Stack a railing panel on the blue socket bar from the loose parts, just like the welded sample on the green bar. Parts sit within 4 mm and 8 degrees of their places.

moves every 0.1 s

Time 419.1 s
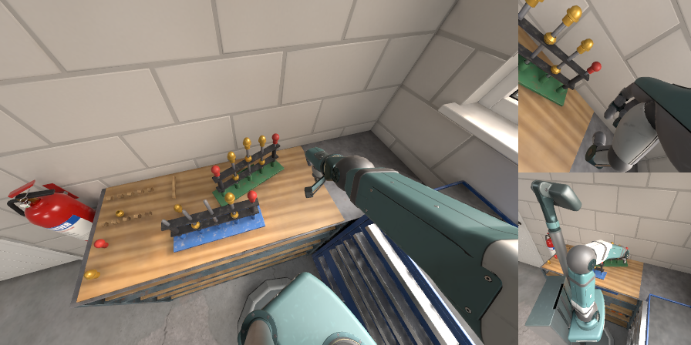C554 R546620335517596520473485595014t518527607i517567608m507543574e551532219 E553554

B500500425
B500500426
B500500431
B500500440
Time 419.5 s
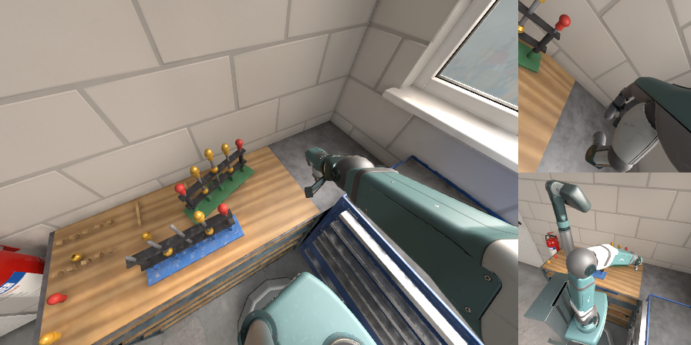C554 R546620335517596520473485595014t518527607i517567608m507543574e551532220 E553554

B500500451
B500500464
B500500478
R499500500
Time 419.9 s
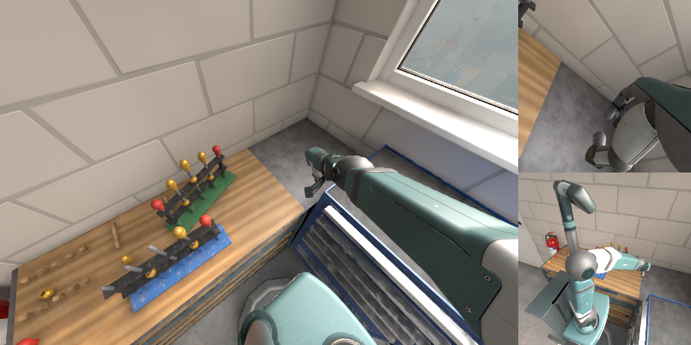C554 R545620335517597520473485595014t518527607i517567608m507543574e551532220 E553554

B496500500
B490500502
B484500501
B478500501
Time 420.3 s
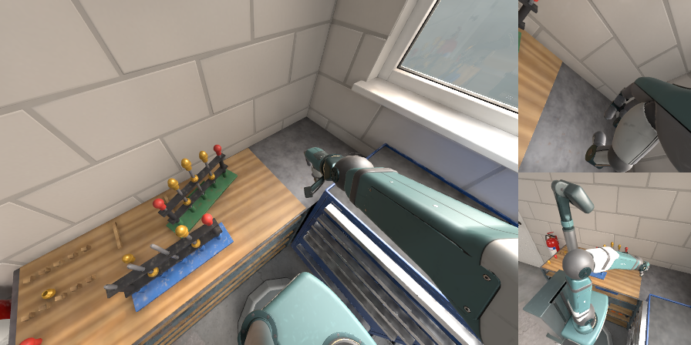C554 R545620335517597520473485595014t518527607i517567608m507543574e550532219 E553554

B472500500
B467500500
R499499499 B462500500
B456500501
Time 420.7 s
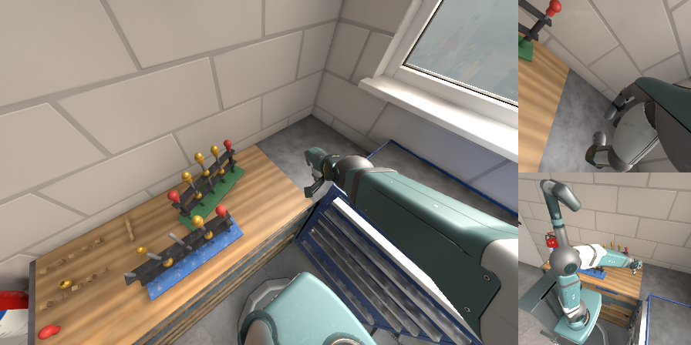C554 R545620335517597520473485595014t518527607i517567608m507543574e551532219 E553554

B451500500
B446500500
B442500500
B438500500
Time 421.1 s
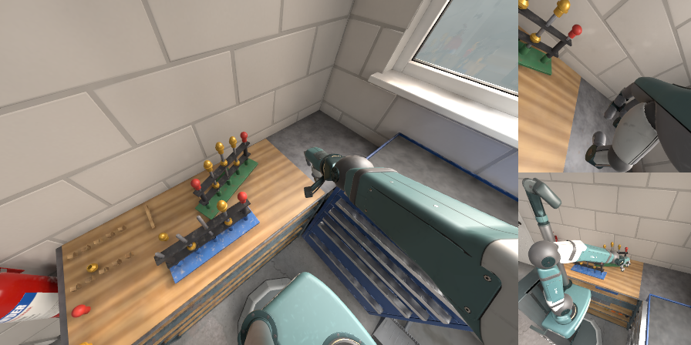C554 R545620335517597520473485595014t518527607i517567608m507543574e551532219 E553554

B436500500
B432500500
B430500500
B427500500
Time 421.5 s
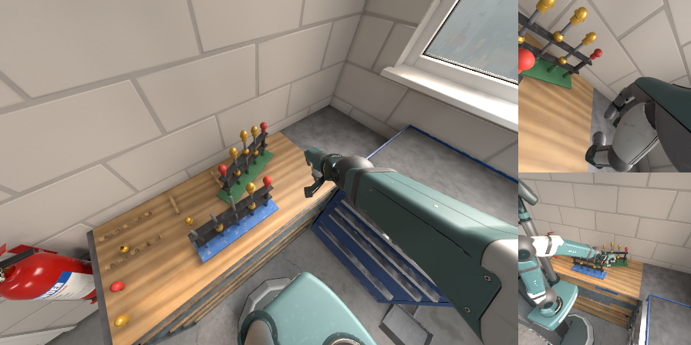C554 R545620335517597520473485595014t518527607i517567608m507543574e548532217 E553554

B426500500
B424500499
B424500499
B423500500
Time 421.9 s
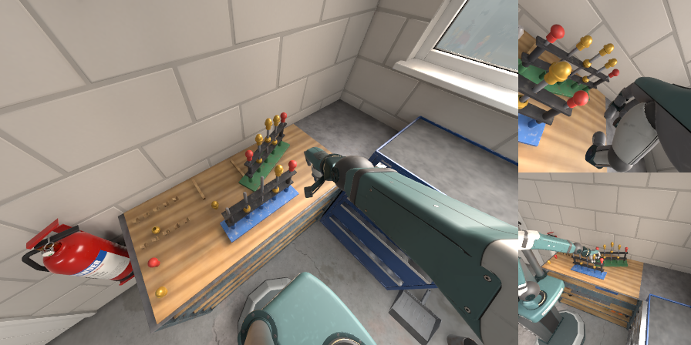C554 R545620335517597520473485595014t518527607i517567608m507543574e551532220 E553554

B424500500
B424500500
B426500500
B427500500
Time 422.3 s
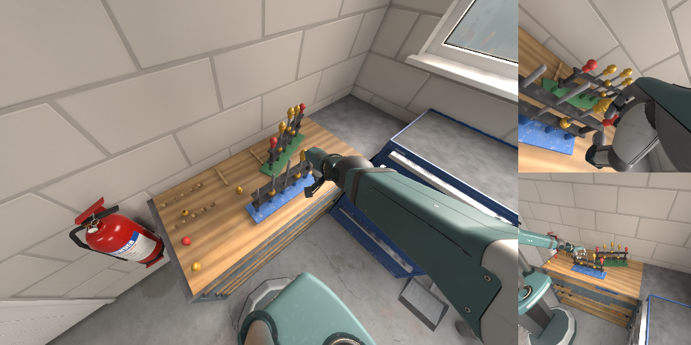C554 R545620335517597520473485595014t518527607i517567608m507543574e551532220 E553554

B430500499
B432500499
B435500500
B438500500
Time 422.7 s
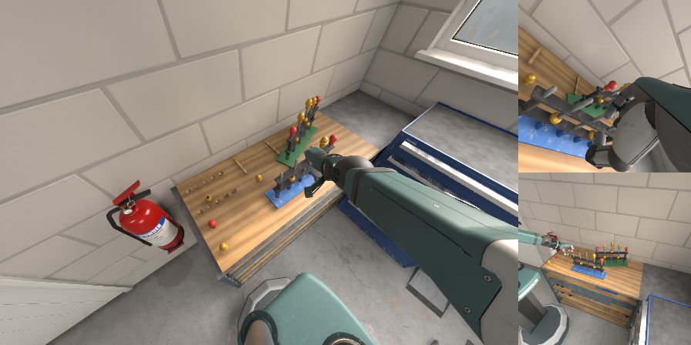C554 R545620335517596520473485595014t518527607i517567608m507543574e551532220 E553554

B442500500
B447500500
B451500500
B456500500
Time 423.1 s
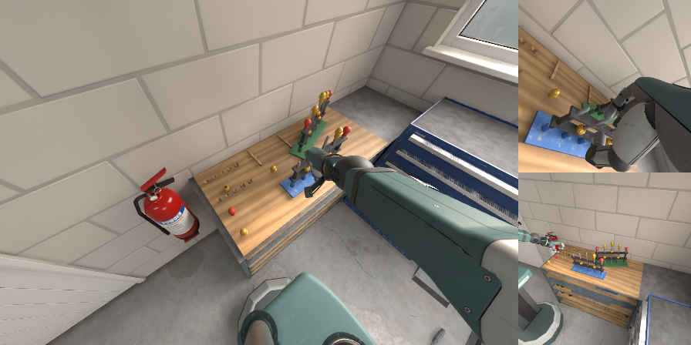C554 R545620335517596520473485595014t518527607i517567608m507543574e551532220 E553554

B461500500
B467500500
B472500500
B477500500
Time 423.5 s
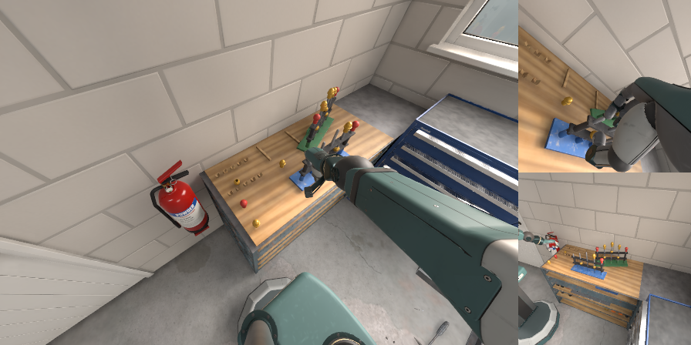C554 R545620335517596520473485595014t518527607i517567608m507543574e550532219 E553554

B483500500
B490500500
B496500500
B499500506
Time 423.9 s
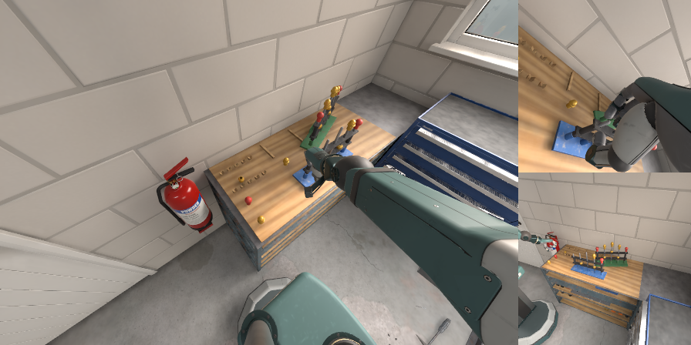C554 R545620335517596520473485595014t518527607i517567608m507543574e551532220 E553554

B500500519
B500500535
R499500499 B500500548
R499500500 B500500559
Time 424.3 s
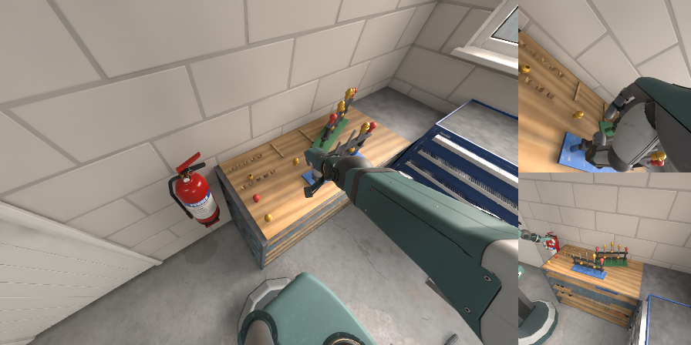C554 R545620335517597520473485595014t518527607i517567608m507543574e551532220 E553554

B500500568
B500500573
B500500576
B500500573
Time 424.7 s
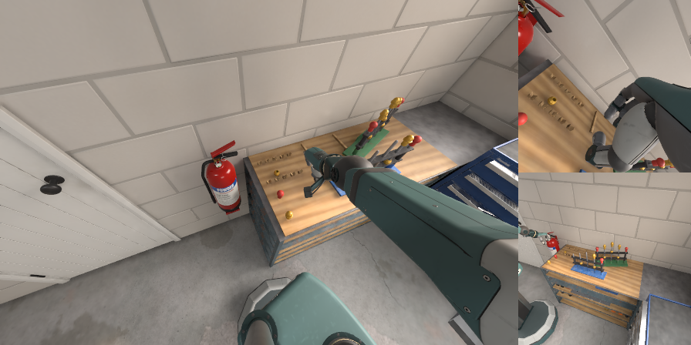C554 R545620335517597520473485595014t518527607i517567608m507543574e551532220 E553554

B500500568
B500500560
B500500550
B500500536
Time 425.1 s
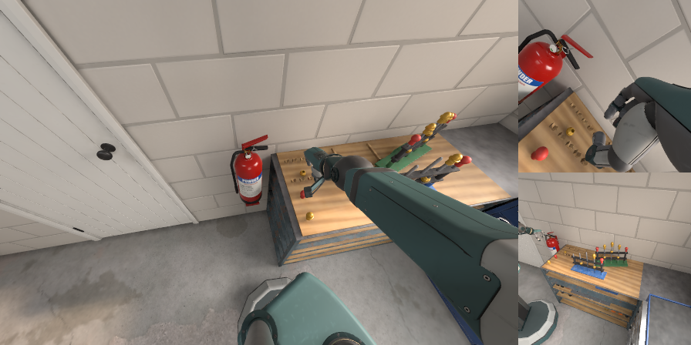C554 R545620335517597520473485595014t518527607i517567608m507543574e551532220 E553554

B500500521
R501500500
hold
hold
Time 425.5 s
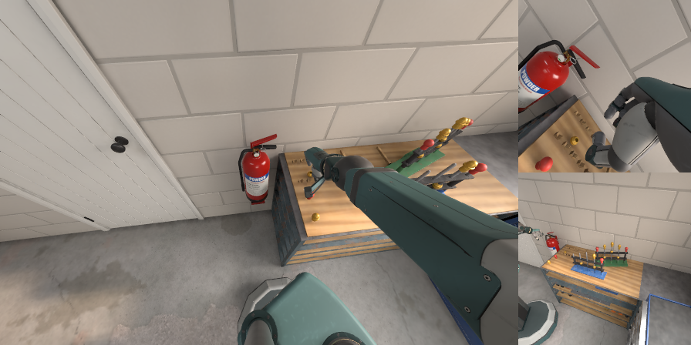C554 R545620335517597520473485595014t518527607i517567608m507543574e551532220 E553554

hold
hold
E487497
E462491
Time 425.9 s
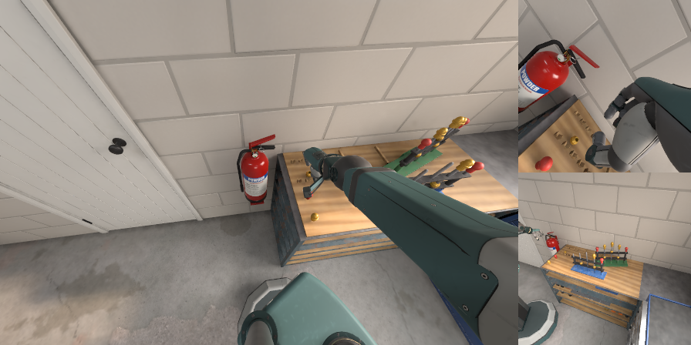C554 R544620336516597520472485595014t518527607i517567608m507543574e551532220 E553554

E427483
E395475
E370469
E360466
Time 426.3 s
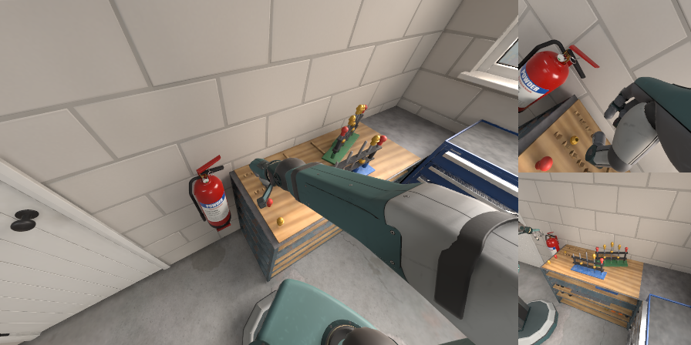C549 R503622343508597525439485578014t518527607i517567608m507543574e551534238 E531549

E364467
E382471
E412479
hold
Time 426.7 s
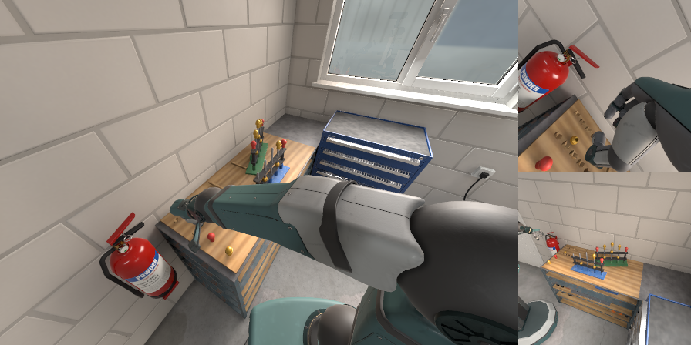C541 R442625325493597525407485534014t518527607i517567608m507543574e539537262 E499541

hold
hold
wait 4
Ri500500501
Rt500497506i499505508m499500507
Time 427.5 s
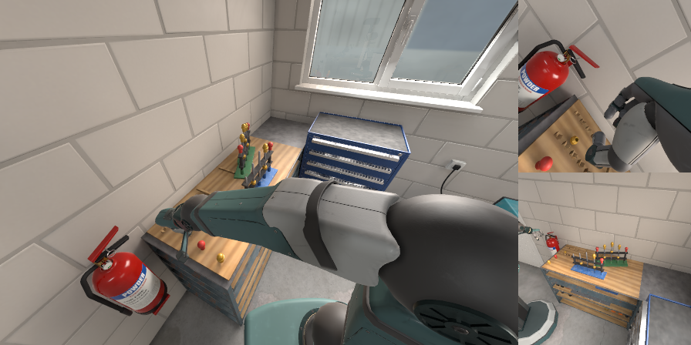C541 R438625322492597525406485530014t518527607i517567608m507543574e537537264 E497541

Rt500485514i501519516m498505525
Rt500471517i502531516m498530545
Rt501467511i504531508m501552543
Rt499476503i504516501m503558527
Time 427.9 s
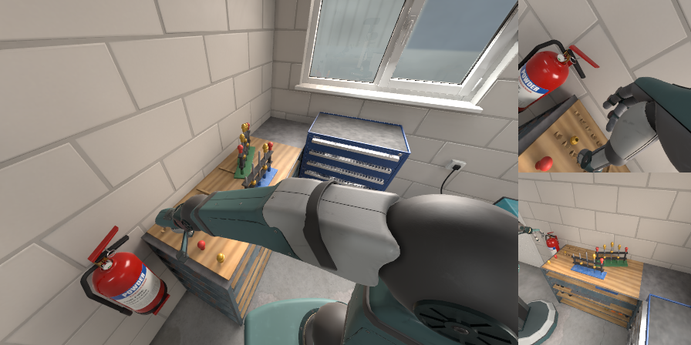C541 R438625322492597525406485530067t518501625i520599626m506566618e537537264 E497541

Rt497489499i503507499m500534509
Rt497495498i503502499m500519500
Rt498497499
hold
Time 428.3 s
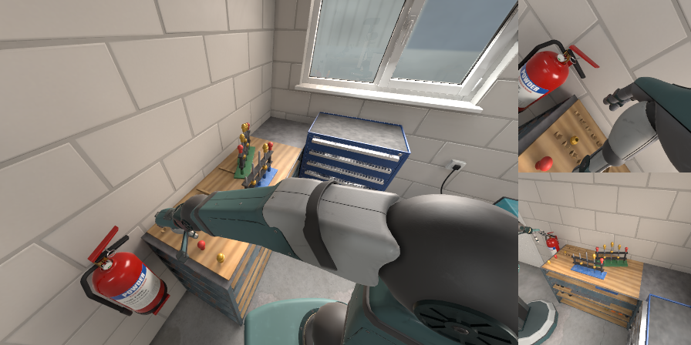C541 R438625322492597525406485530096t515489623i523604625m506603626e537537264 E497541

hold
hold
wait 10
R496507506501499499500t500513502i501494500m500492500
R492516513503498498500t500517502i501491500m500488500
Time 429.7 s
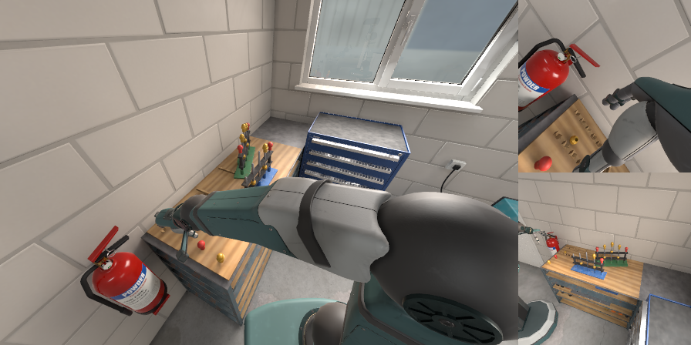C541 R437626323493596526405485529096t515490623i523601626m506605625e536537265 E497541

R486527521505497497500m500488500
R482534527506496496500t500511500i500491499m500488500
R480539532507495495500t500510499i500490499m500488500
R479540533507495495500t500510500i500489500m500488500
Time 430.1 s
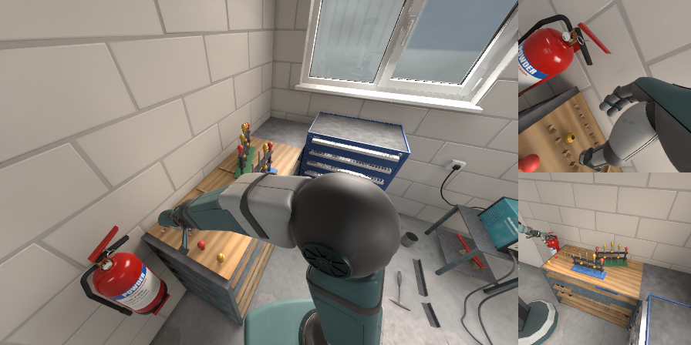C541 R429641335497594534403490521062t515509624i524586625m506587625e521541274 E497541

R479540533507494495500t500511500i500488500m500488500
R480540532507494496500t500504500i500493500
R480541532507494496500t500503500i500498500m500499500
R480541532507495496500t500501500i500496500m500496500
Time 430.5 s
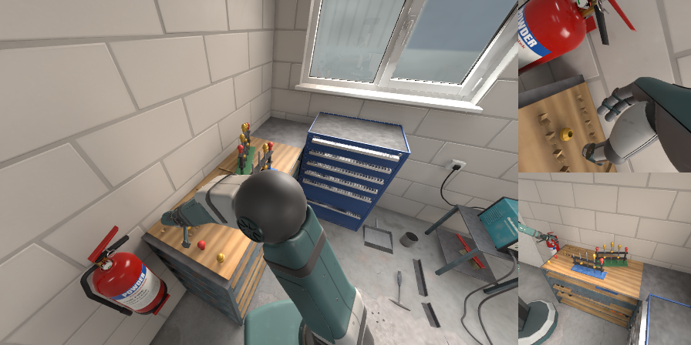C541 R420658349501591542401495513047t515516625i524578625m506579625e505550287 E497541

R481541533507495496500t500503500m500496500
R483541531506496496500t500500499i500499500m500499500
R486537526505497497500t500506499i500497499m500497499
R489531519504498498500t500502500i500499500m500499500
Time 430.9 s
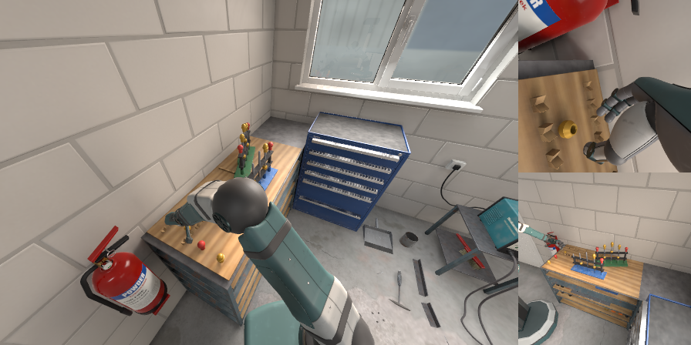C541 R414673360503588548400500507043t515518624i524575625m506576625e493564298 E497541

R494525510t500504500i500497500m500497500
R498519503t500508499i499495500m500495499
R500510500t500499500i500501500m501500500
Ri500502500m500501500
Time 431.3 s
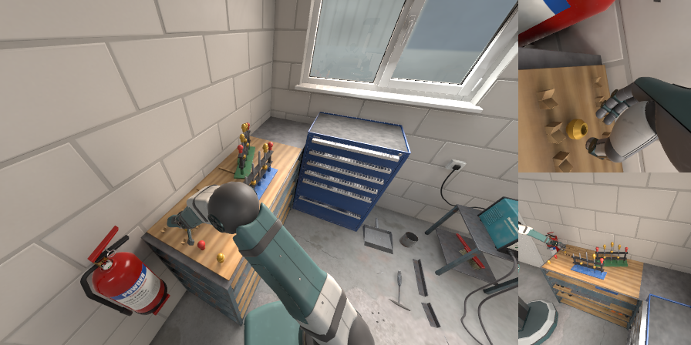C541 R413681363503587550400500506032t515524624i523571625m506571625e489570301 E497541

R500501500500500500500
R500500500
R500502500
R501510499
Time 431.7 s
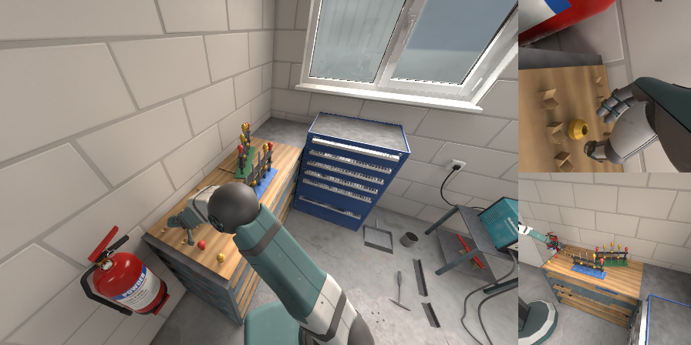C541 R413682363503587550400500506039t515520624i524574625m506574625e489570301 E497541

R501520500
R500523500
R500519500
R500510499
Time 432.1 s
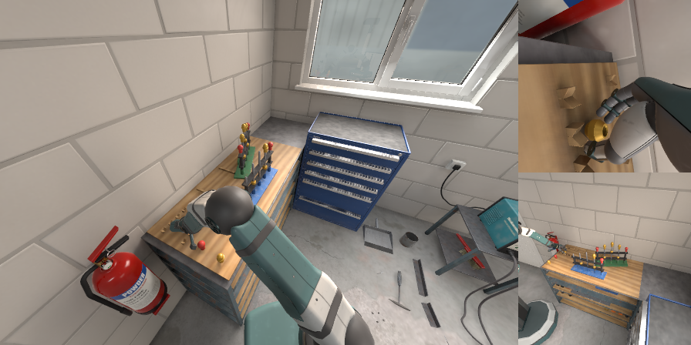C541 R413690363503587550400500506039t515520624i524574625m506574625e486575303 E497541

hold
R500501500
Rt500505500i500496500m500496500
hold
Ri500496500m500496500
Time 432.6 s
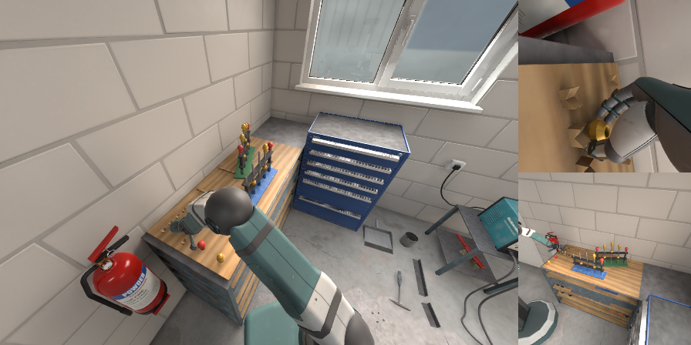C541 R413690363503587550400500506036t515522624i524573625m506572625e485576304 E497541

Rt500504500i500495500m500496500
Rt500498500i500495500m500496500
Rt500498500i500495500m500496500
Ri500494500m500496500
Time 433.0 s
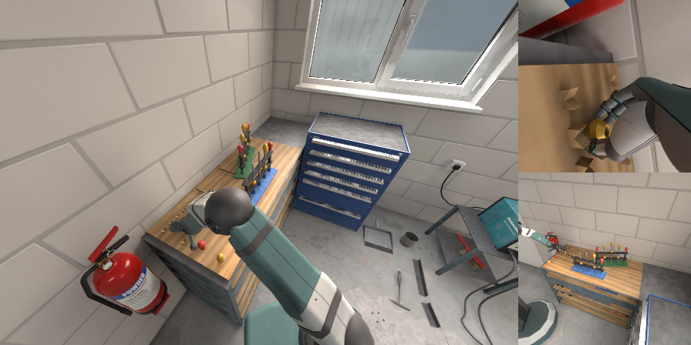C541 R412690363503587550400500506031t515523624i524570626m506566625e485576304 E497541

Ri500494499m500496500
Ri500493499m500495500
Ri500493499m500501500
hold
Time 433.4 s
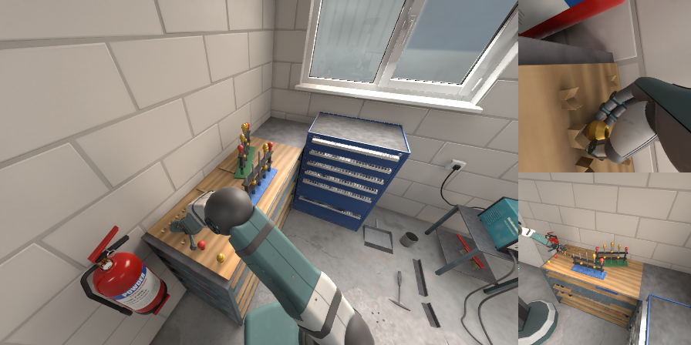C541 R412690363503587550400500506028t515522624i524565625m506563625e485576304 E497541

Ri500495500
Ri500495500
Ri500494500
Rt500504500i500497499m500499500
Rt500509499i499495498m500496499
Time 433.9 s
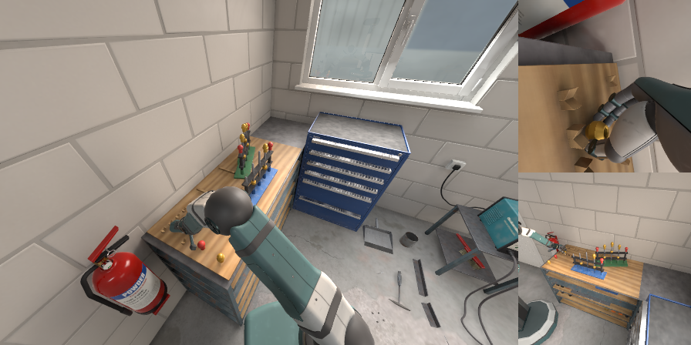C541 R412690363503587550400500506027t515522624i524562626m506565625e485576304 E497541

Rt501513497i499493497m500494498
Rt501513497
Rt501513497i499491497m500494498
hold
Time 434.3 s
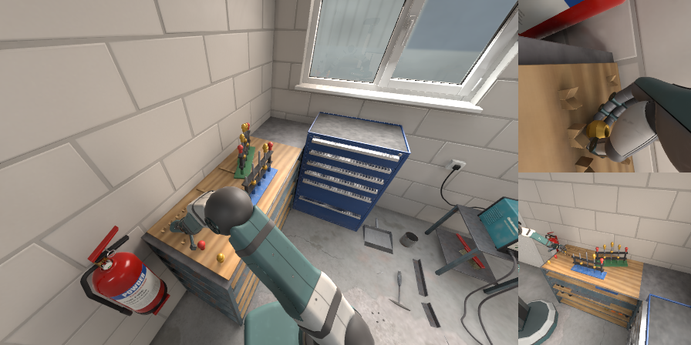C541 R412690363503587550400500506023t515525624i524562626m506563625e485576304 E497541

hold
hold
R501491500
R502480501
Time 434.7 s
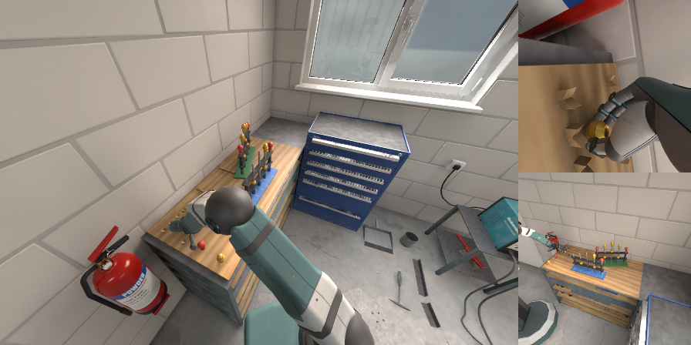C541 R413688362503587550400500506023t515525624i524562625m506563625e486575303 E497541

R504473504500501500500
R510472508500502500500t501509499i499494499m500496499
R520470518500505500500t501510498i499493498
R529468526500507500500t502512497m500495498
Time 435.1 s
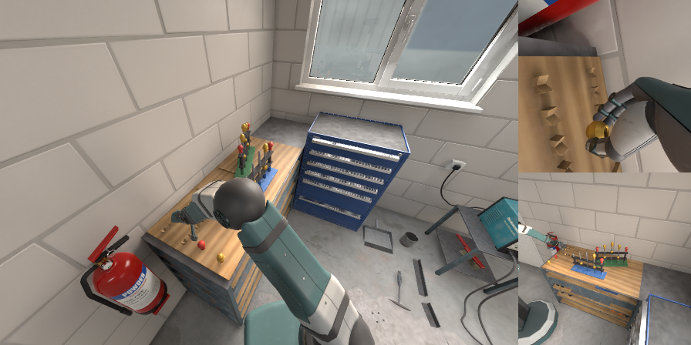C541 R419676368505587550401500511023t515524624i524561626m507563625e492567302 E497541

R535468530500508500500t502514497i498492498
R536469532500509500500
R537470533500509500500
R538470534500509500500i499492497
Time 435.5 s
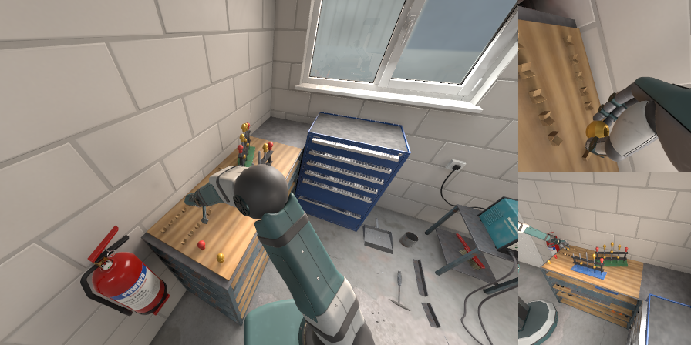C541 R433663381511587548403499524023t515525624i524562626m507563625e502560302 E497541

R539469534500509500500
R539469534500509500500
R538470533500509500500
R538470533500509500500
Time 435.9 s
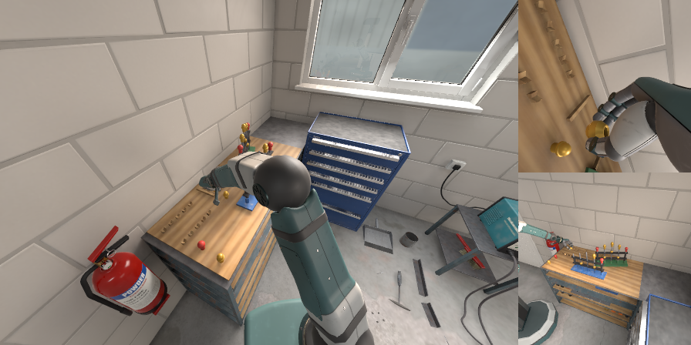C541 R447652393516587546406499535023t515525624i524561626m507563625e511555303 E497541

R539469534500509500500
R539470534500509500500
R539470534501509500500
R540471534501509500500
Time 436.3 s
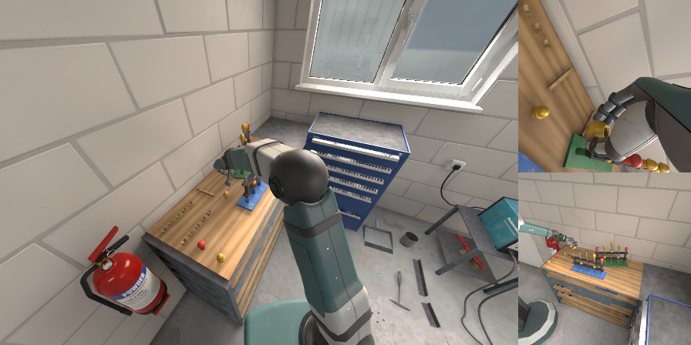C541 R465638408522587544412498548023t515525624i524561626m507563625e518553304 E497541

R540472534501509500500
R540473534500508500500
R540474534500508500500
R541476535500508500500
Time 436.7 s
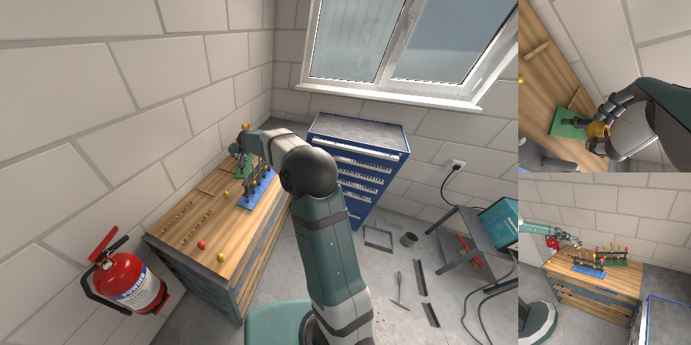C541 R481627422527587541419498558023t515525624i524561626m507563625e523554308 E497541

R541478535501508499500
R540481534501507499500
R534486529501506499500
R527492522500504499500
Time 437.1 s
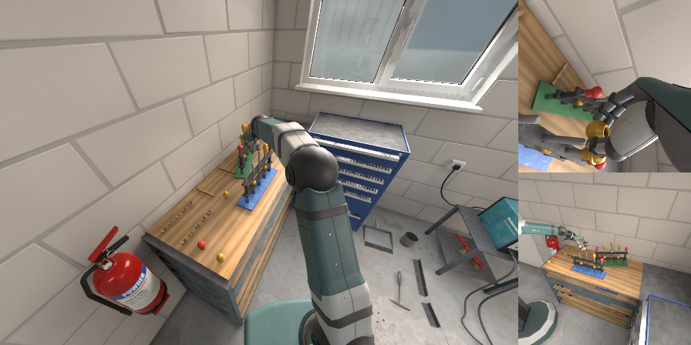C541 R494620434531587539424499565023t515525624i524561626m507563625e527558314 E497541

R517500513
R508506506501501500500
R503506502
R502503500
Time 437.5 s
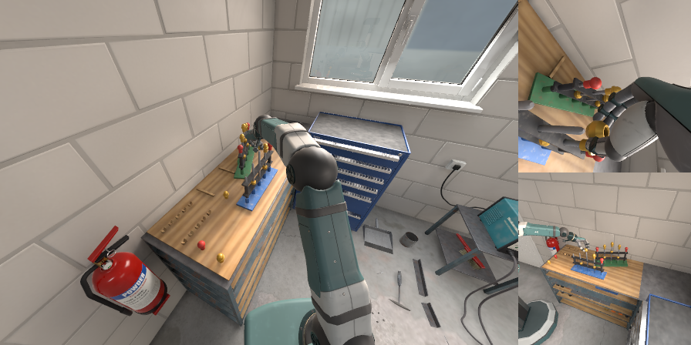C541 R499621438533586538426499567023t515525624i524561626m507563625e528560317 E497541

hold
R500500500500500500500
hold
R500504500499500500500
R500508500498500500500
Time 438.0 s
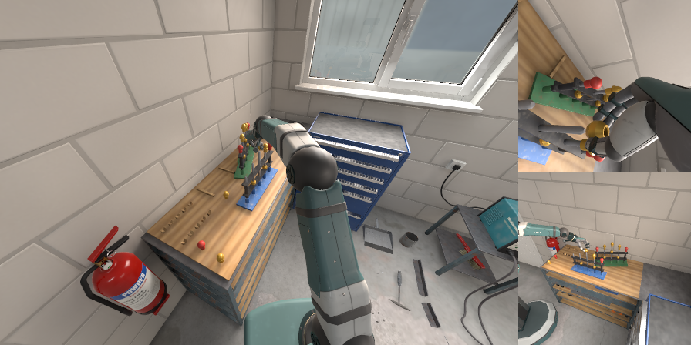C541 R499622438533587538426499567023t515525624i524561626m507563625e528560317 E497541

R500510500498500500500
R500511500
R500516500
R500523500i498493498m499494497
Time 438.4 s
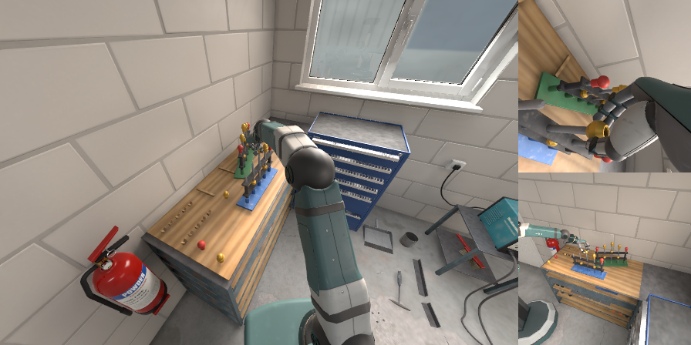C541 R499628438533587536426500567023t515525624i524561626m507563625e527562319 E497541

R500532500
R500538499
R501535500
R501529500
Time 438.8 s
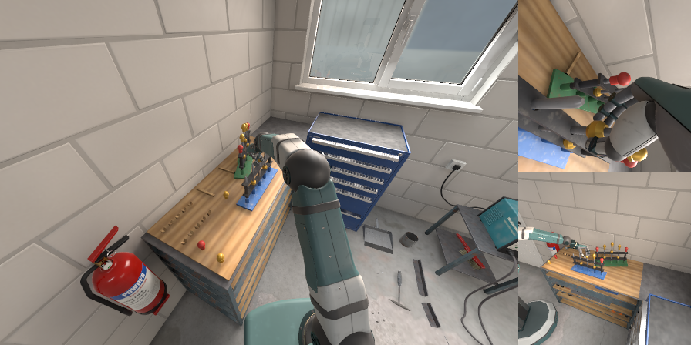C541 R499642438533587536426500567023t516525624i524562626m506562624e526565322 E497541

R500520500
R500513499
R500506499
hold
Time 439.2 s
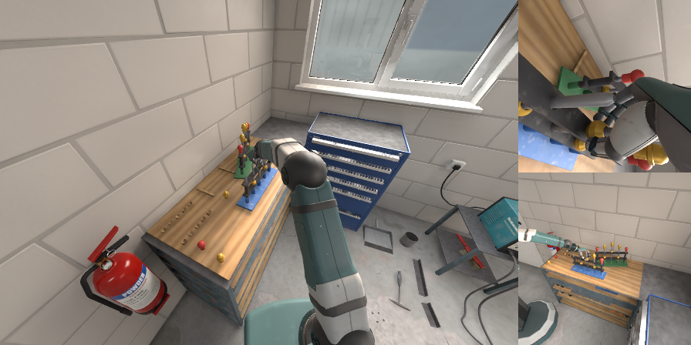C541 R499649438533587536426500567023t516525624i524562626m506562624e526567323 E497541

hold
R500500500t501511498i499495499m500496499
R500500500500500500500t500504500i500498500m500499500
Rt500499500i500501500m500501500
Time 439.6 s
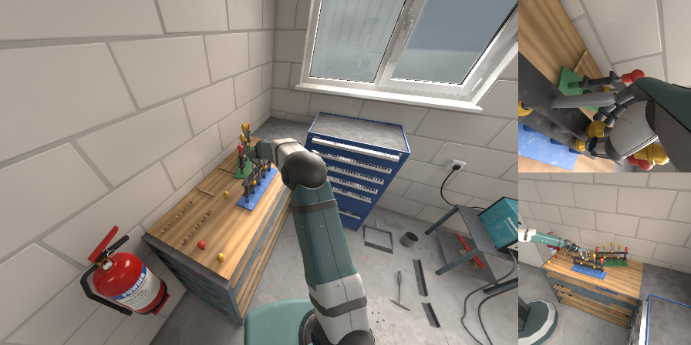C541 R499649438533587536426500567024t516524625i524562626m506563625e526567323 E497541

Rt500497500i500503500m500503500
Rt500495499i500505499m500505499
Rt500491499i500514499m500512500
Rt500495500i500511500m500509501
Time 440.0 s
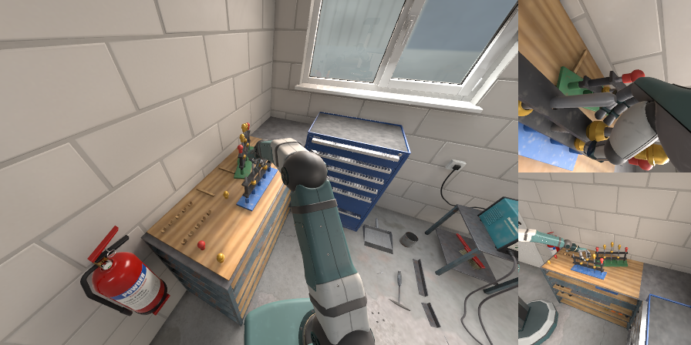C541 R499649438533587536426500567039t515517624i524571625m506571625e526567323 E497541

Rt500499500m500506501
R499499500i500501500
R496494496500499500500
R494489493
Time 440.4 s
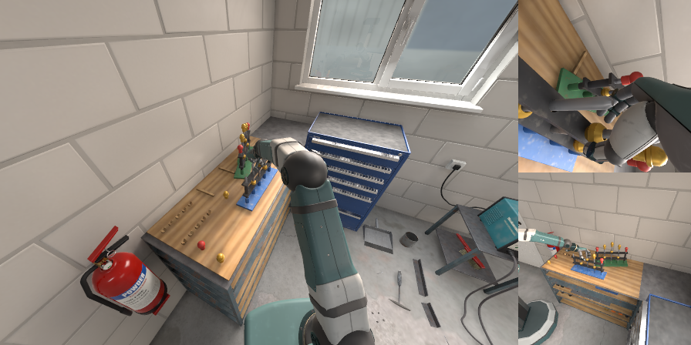C541 R498647437533587537425500566042t515518624i524575625m506574625e526566322 E497541

R493488491500499500500
R493490492500499500500
R496494495
R498498498
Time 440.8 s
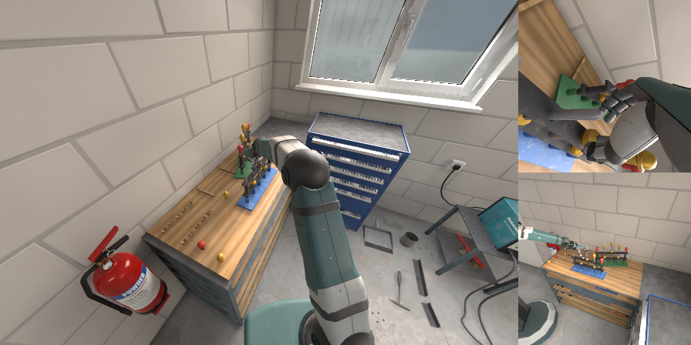C541 R496644434532587537424500566042t515518624i524575625m506575625e526563320 E497541

hold
hold
R500493500t500498500i500503500m500503500
R499486500
